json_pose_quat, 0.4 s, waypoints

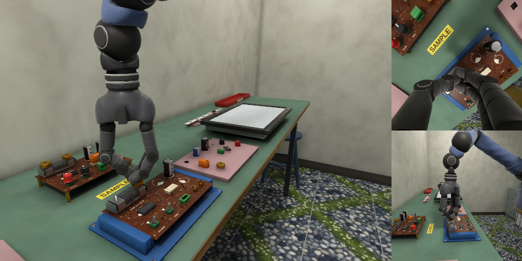R 673 254 80, 1 0 -100, -62 -79 -1, 0, tips 0 -3 173, 15 3 176, -15 5 174. Camera 279 472 311, 65 -69 -31, -73 -69 -1
{"arm": {"position": [0.673, 0.254, 0.080], "rotation": [0.003, -0.945, 0.326, -0.006], "gripper": 0.000, "thumb": [0.000, -0.003, 0.173], "index": [0.015, 0.003, 0.176], "middle": [-0.015, 0.005, 0.174]}}

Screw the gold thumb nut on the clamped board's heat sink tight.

{"arm": {"position": [0.671, 0.247, 0.066], "rotation": [0.001, -0.754, 0.656, -0.007], "thumb": [0.000, 0.025, 0.156], "index": [0.015, -0.020, 0.163], "middle": [-0.015, -0.016, 0.165]}}
